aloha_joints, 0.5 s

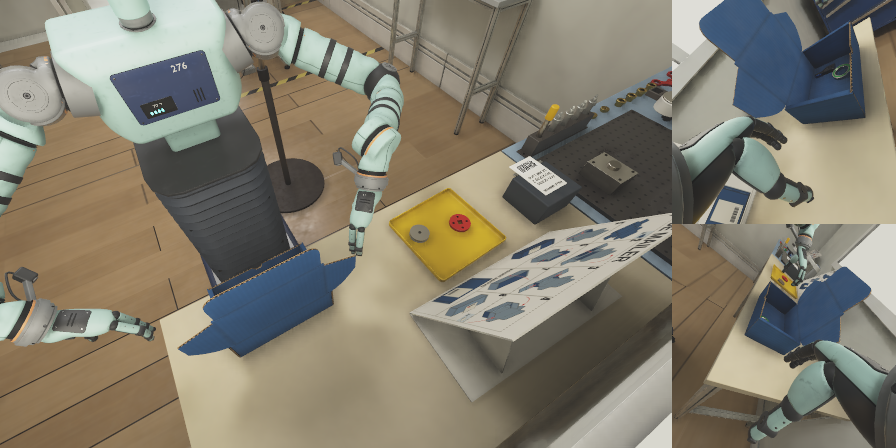R joints 41 56 -15 100 114 -95 -5, 511 -254 900, 0 0 -100, 41 91 0, 81, tips 12 -11 103, 18 89 104, 3 90 105. L joints 45 59 -29 105 91 -77 22, 535 222 882, 0 0 -100, -75 66 0, 62, tips 13 -2 105, 17 -77 105, 4 -77 105. Torso joints 208. Base. Camera 859 9 1463, -52 26 -81, 49 87 -4
[0.786, 1.029, -0.508, 1.839, 1.582, -1.349, 0.389, 0.77, 0.013, -0.002, 0.105, 0.017, -0.077, 0.105, 0.004, -0.077, 0.105, 0.709, 0.981, -0.270, 1.741, 1.991, -1.655, -0.094, 1.00, 0.012, -0.011, 0.103, 0.018, 0.089, 0.104, 0.003, 0.090, 0.105, 0.208, 0.000, 0.000, 0.000]

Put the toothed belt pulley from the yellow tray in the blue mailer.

[0.636, 1.201, -0.374, 1.759, 1.508, -1.265, 0.547, 0.78, 0.013, -0.002, 0.105, 0.017, -0.077, 0.105, 0.004, -0.077, 0.105, 0.710, 0.981, -0.271, 1.741, 1.991, -1.656, -0.093, 1.00, 0.012, -0.010, 0.104, 0.018, 0.089, 0.104, 0.003, 0.090, 0.105, 0.208, 0.000, 0.000, 0.000]
